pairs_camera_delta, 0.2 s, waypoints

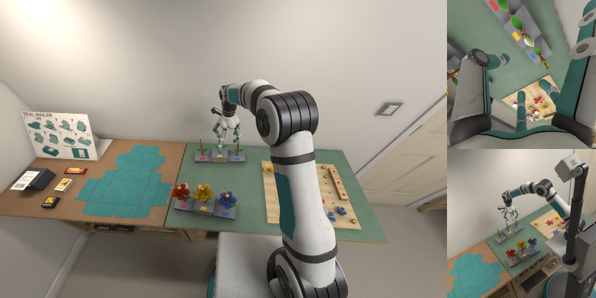R 23 -69 892, 0 64 77, 100 6 -4, 75, tips 0 -46 146, 113 -37 129, 26 36 146, -27 37 146, -113 -37 129. Base. Camera 894, 0 -64 -76

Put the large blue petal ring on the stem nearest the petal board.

position x=+36 y=+40 z=-7 rotation rx=-0.1 ry=+2.0 rz=+2.3 grip=+1 thumb thumb_x=+0 thumb_y=+0 thumb_z=+0 index index_x=-1 index_y=+0 index_z=+1 middle middle_x=+1 middle_y=+1 middle_z=+0 ring ring_x=+0 ring_y=+1 ring_z=+0 little little_x=-1 little_y=+0 little_z=-1 | base forward=+0 left=+0 turn_left=+0.0
